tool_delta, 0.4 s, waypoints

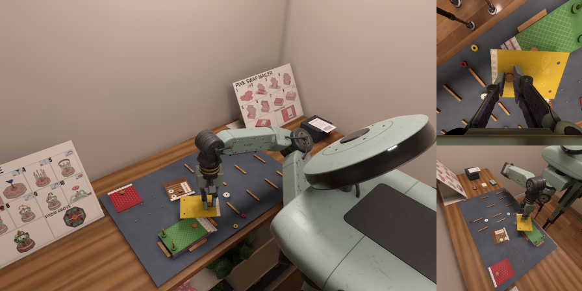R -25 761 700, -1 100 -1, -99 -1 -13, 15. Base. Camera 1685, 0 60 80, 100 -1 0

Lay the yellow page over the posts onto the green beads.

R523532501501499448491 B500500500
